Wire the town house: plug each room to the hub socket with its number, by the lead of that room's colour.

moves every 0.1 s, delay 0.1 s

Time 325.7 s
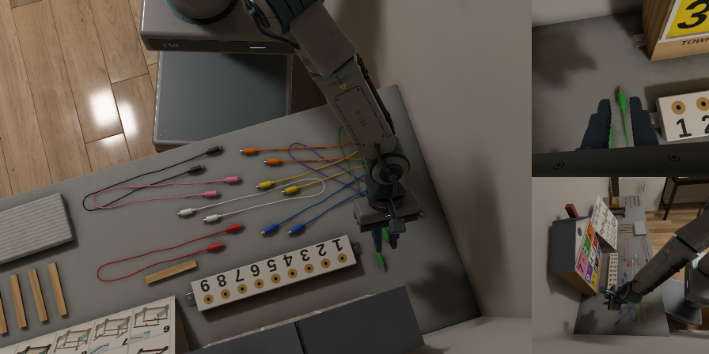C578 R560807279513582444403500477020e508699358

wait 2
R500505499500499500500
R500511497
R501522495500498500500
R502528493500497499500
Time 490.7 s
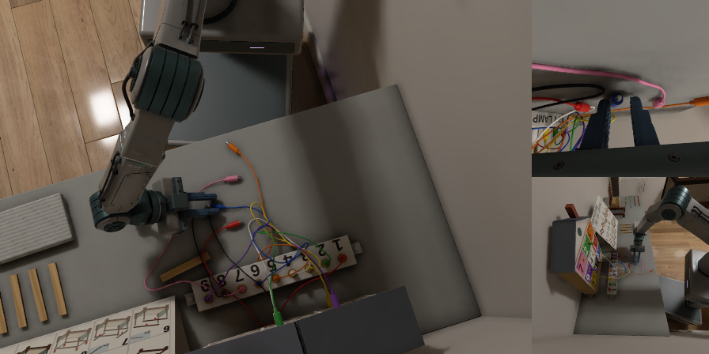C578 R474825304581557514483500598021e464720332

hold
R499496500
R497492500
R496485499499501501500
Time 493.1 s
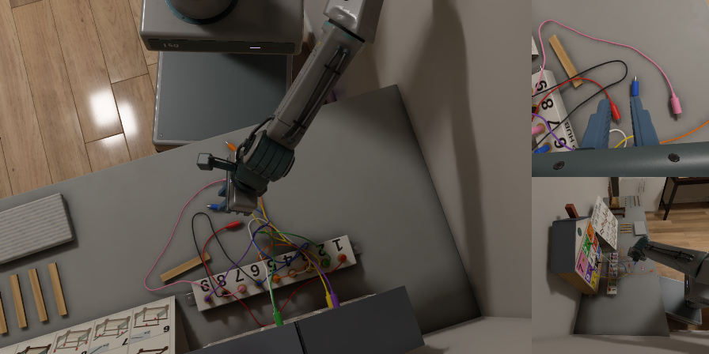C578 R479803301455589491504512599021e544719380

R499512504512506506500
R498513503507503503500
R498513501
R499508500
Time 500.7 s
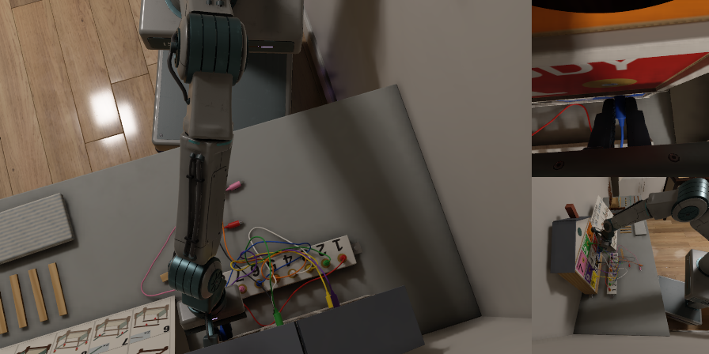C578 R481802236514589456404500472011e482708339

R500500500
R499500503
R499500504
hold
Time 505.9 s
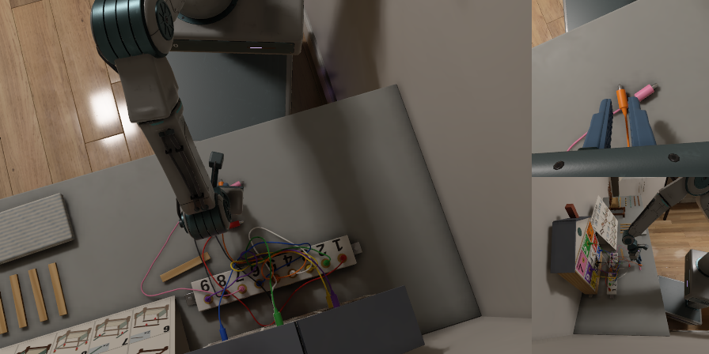C578 R477819312500593536600500499017e454699346

R501515502495497500500
R501510501
R500506501
R499503500
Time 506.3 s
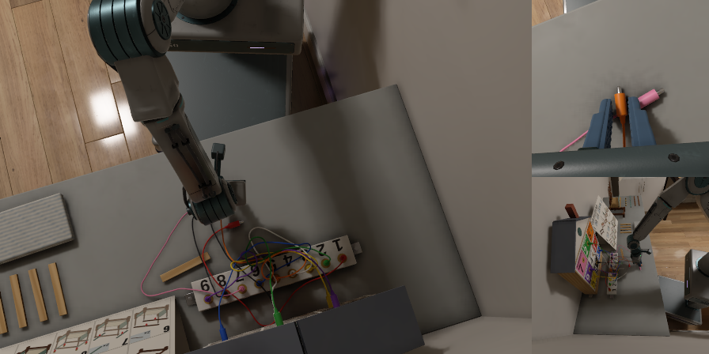C578 R477825313499596529600500503016e454700346

R500503500500500500484
hold
hold
hold
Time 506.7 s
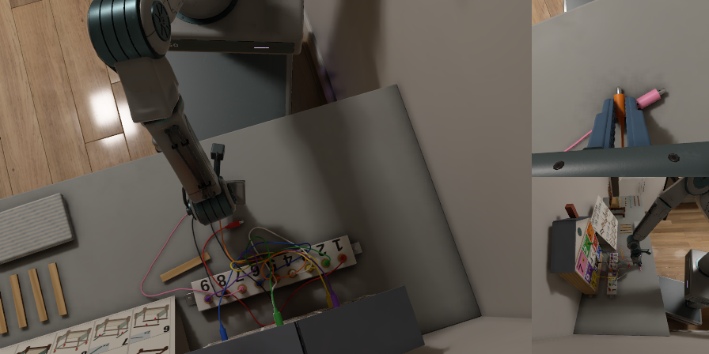C578 R477825312499596529600500503011e454700345

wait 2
R500498501
R500493500500501500500
R500485499500503500500
R500478496499507500500
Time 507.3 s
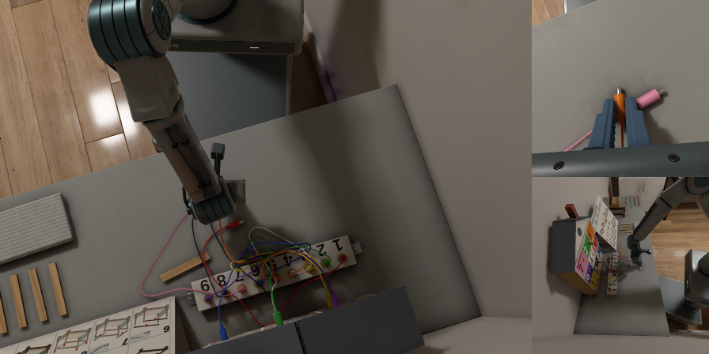C578 R477823312499596529600500502011e454699347

R499470492497515500500
R498465487495523500500
R497462483494531500500
R496462479494538499500
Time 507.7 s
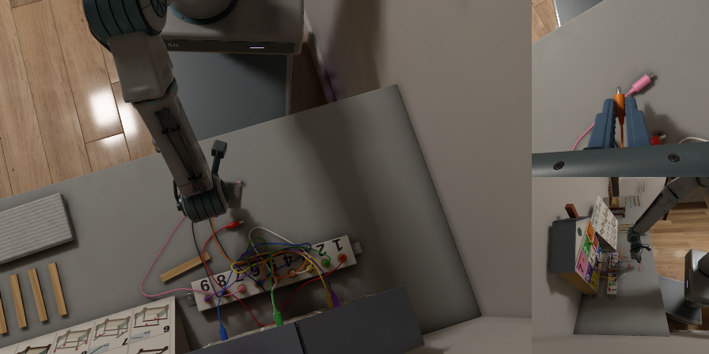C578 R477811309505597524598500478010e453691355

R496461476495542499500
R496461474496543498500
R498462473497543497500
R498463471497543496500
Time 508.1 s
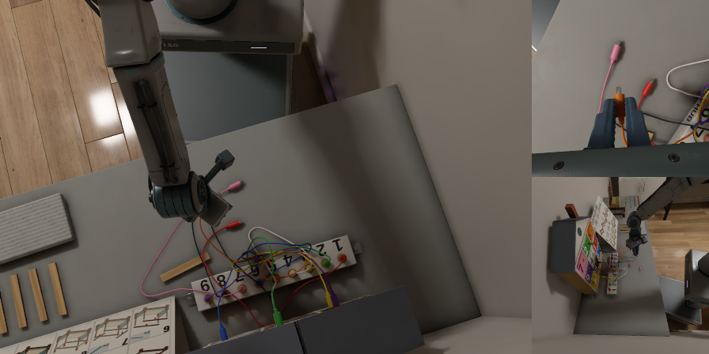C578 R475795298517598510568496427010e454684363

R498464470498543495500
R498465470499543495500
R499466470499543494500
R499467469499543494500
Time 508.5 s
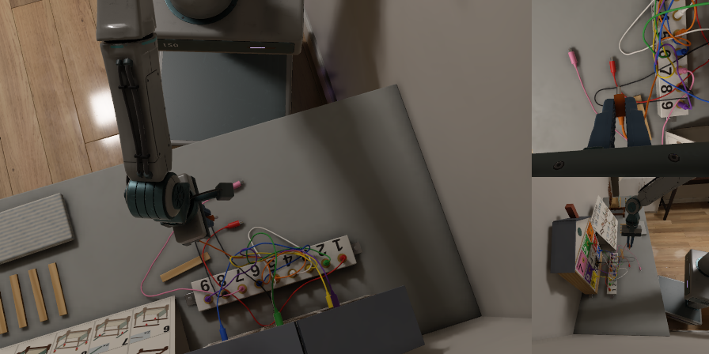C578 R474779285526596492505491401010e456681368

R500469467498544493500
R501473466498543492500
R502475465497543491500
R503477464496542490500
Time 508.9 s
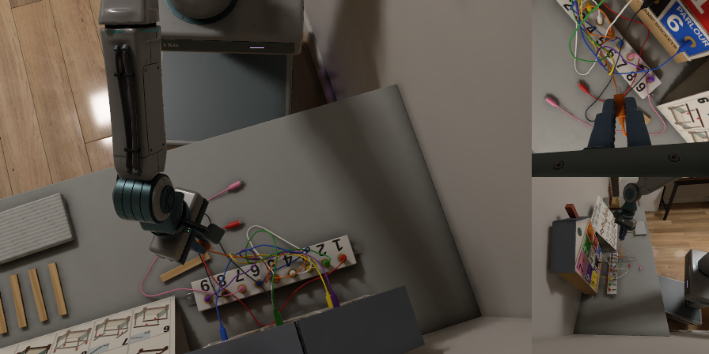C578 R474767271525593474446491416010e460680369

R505478463494541490500
R505479463493538489500
R506482464493532490500
R506486465494525492500
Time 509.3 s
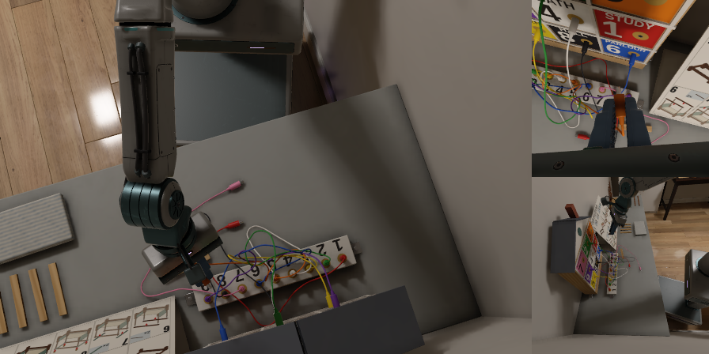C578 R476759257520587456412496452011e465681367

R507491468496516494500e515510485
R507495473497508496500
R506497481499503499500
R504499488
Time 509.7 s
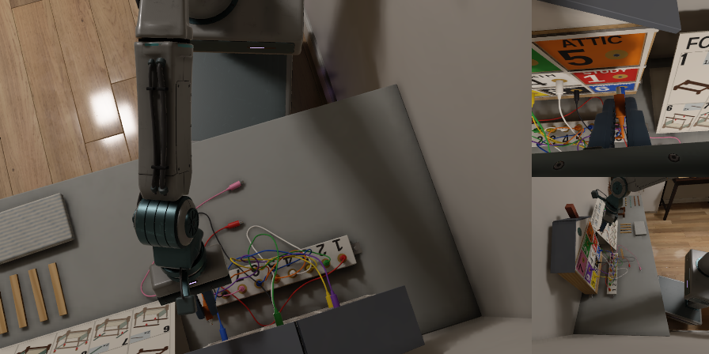C578 R478756245516584448404500471011e470685361

R502500494
R500500498499500500500
hold
hold
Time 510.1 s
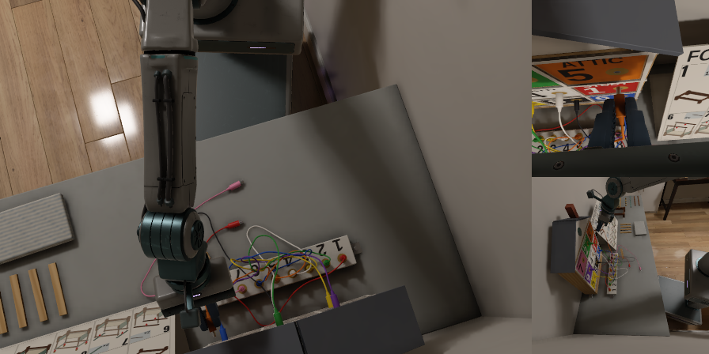C578 R479756243516584447404500471011e470686360

hold
hold
R501500497501501500500
R503500494501502500500
R504500491
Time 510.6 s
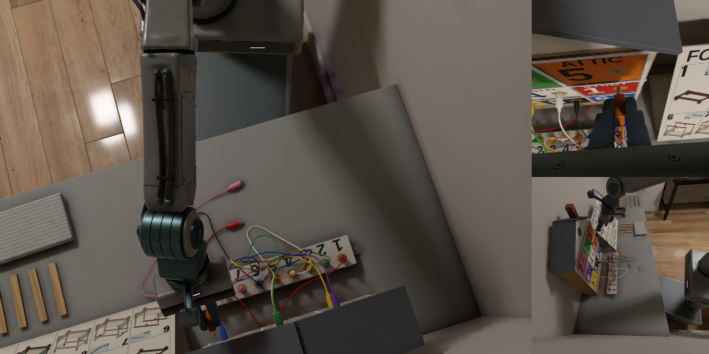C578 R479756242515584448404500473011e471687358

R504499490500501500500
R503500490
R503501488
R504500487
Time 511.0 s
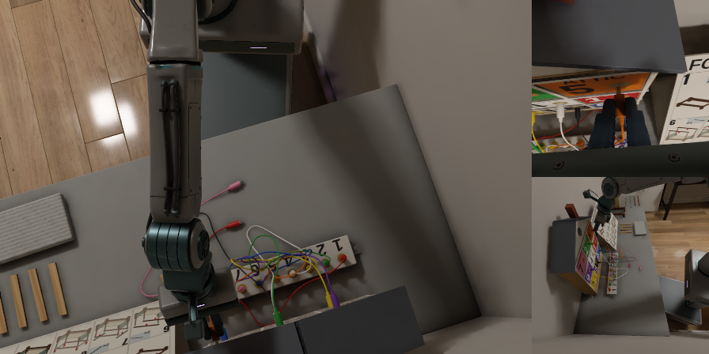C578 R480756238514584448404500474011e472690355

R505500484
R505500485
R504500487
R503500491
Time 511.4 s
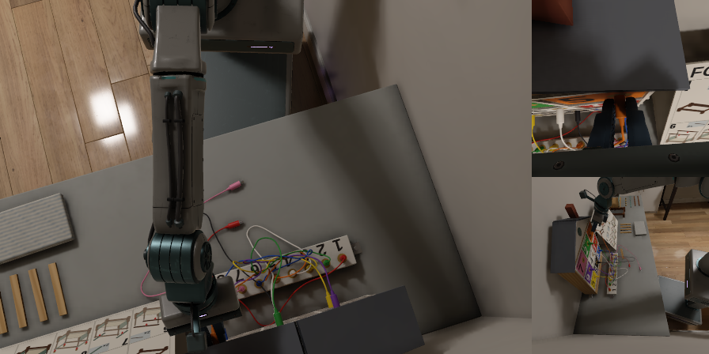C578 R481756236514586450404500473012e473693352

R501500496
R499500501
R499500504
R499500505
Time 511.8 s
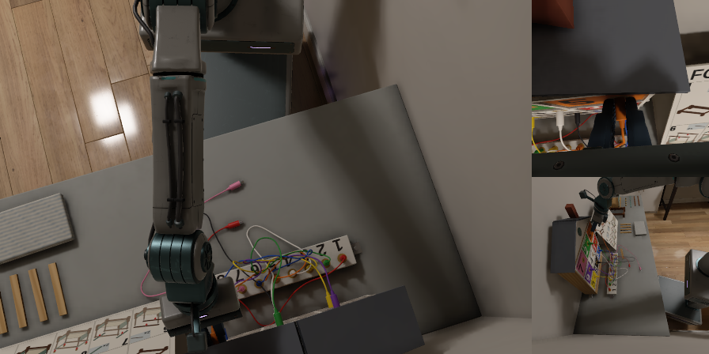C578 R481756235514584448404500473011e472691354

hold
hold
R499500503501500500510
hold
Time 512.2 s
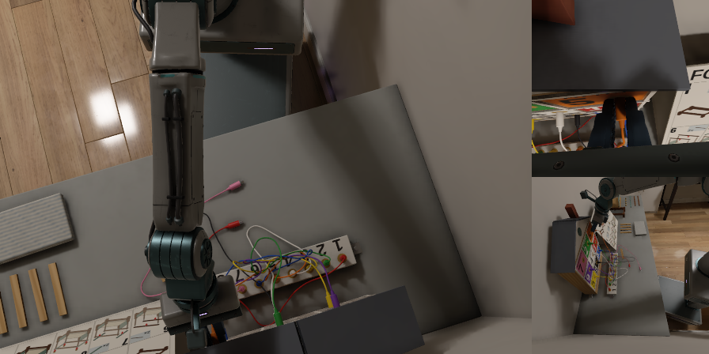C578 R481756236514583447404500474011e472691354

R500500502
hold
hold
hold
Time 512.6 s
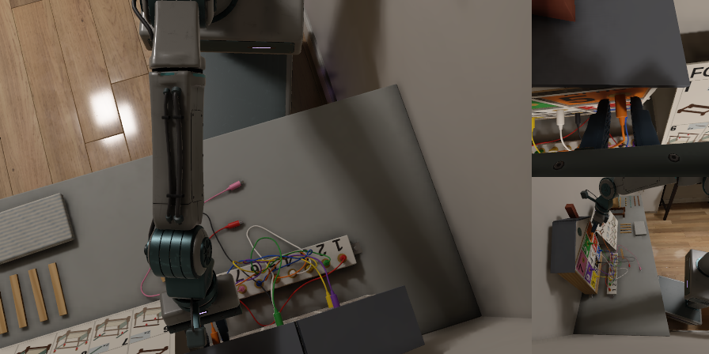C578 R481756236514584448404500474021e472691354

hold
R499497502
R498493505
R497486510501499500500
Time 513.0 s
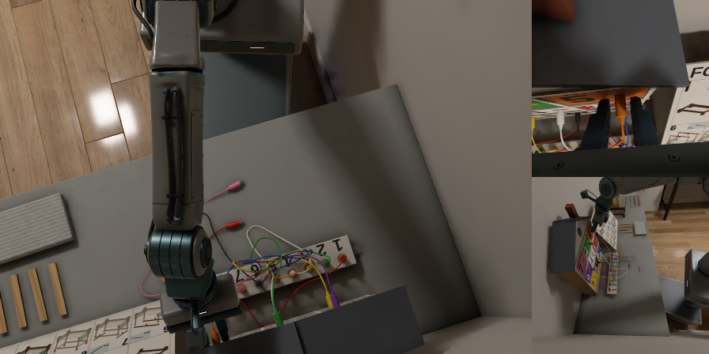C578 R481755237514584448404500474021e472690355

R497482515502498500500
R496480524504494500500
R496483534506488500500
R496492544509480499500
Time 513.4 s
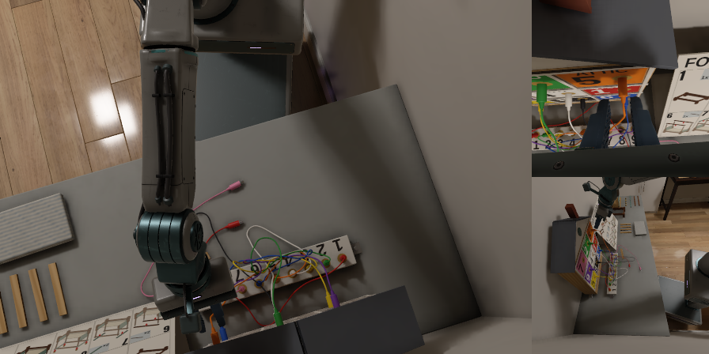C578 R479747249520587455407502462021e469685361

R497503550511473499500
R497518553510466498500
R498530553507461497500
R497542547502458496500
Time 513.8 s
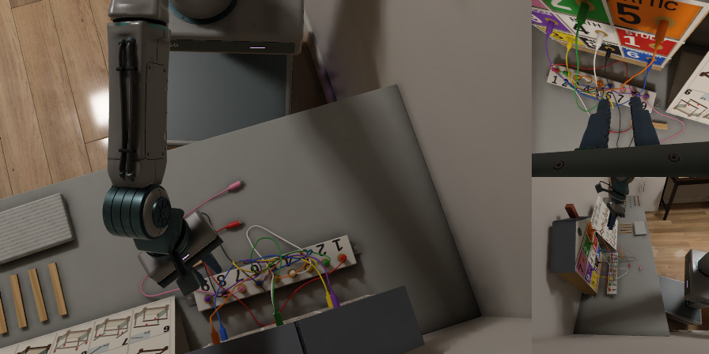C578 R479753267537590477430510429021e461681367

R498549541499457495500
R498556534497458493500
R498558529496460491500
R497560524495463490500
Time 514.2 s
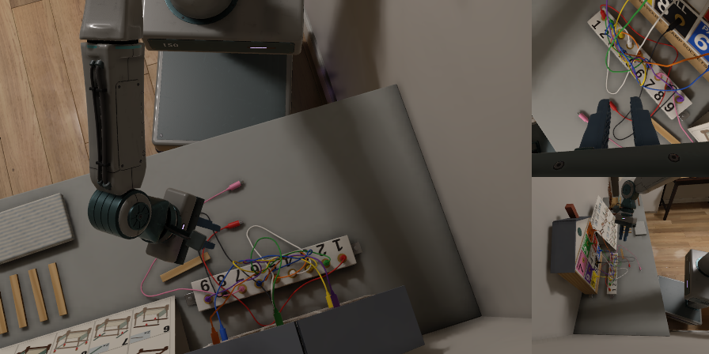C578 R478778284554584503489510401021e450686362

R498560521494465490500
R500558517495471491500
R501554514496477492500e485532473
R502544510497484494500
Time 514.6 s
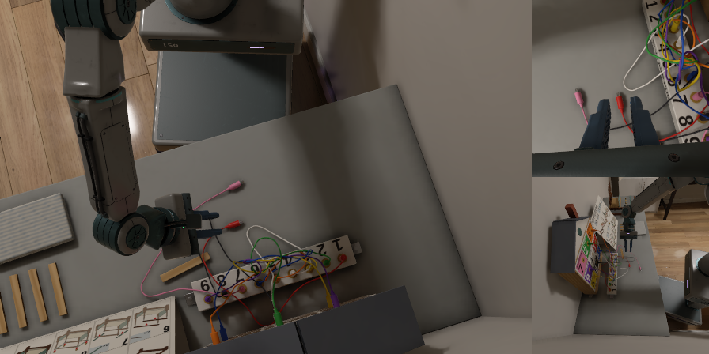C578 R478801290560578519528502404021e441699350

R504534507498490496500
R503522503
R502514502
R502506501
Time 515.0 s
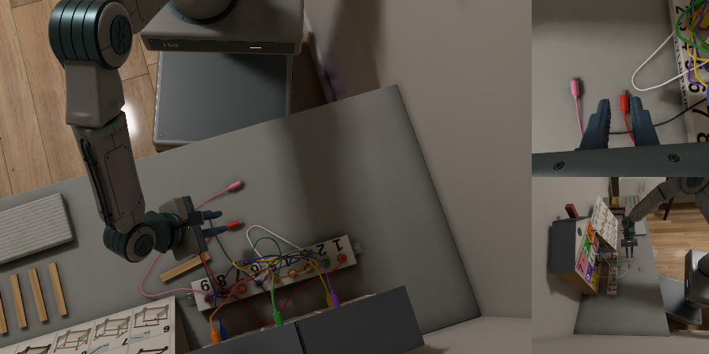C578 R479809292561576522534500406021e439706345

hold
hold
hold
R501504500
R502510500
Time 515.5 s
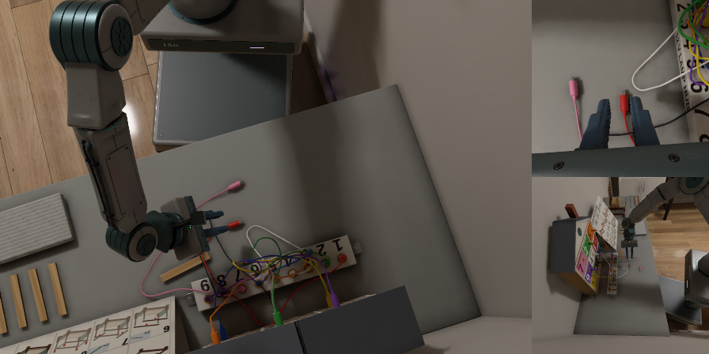C578 R480810292561576522534500406021e439706345

R505519501
R507525501500501500500
R508527502
R507525501500502500500
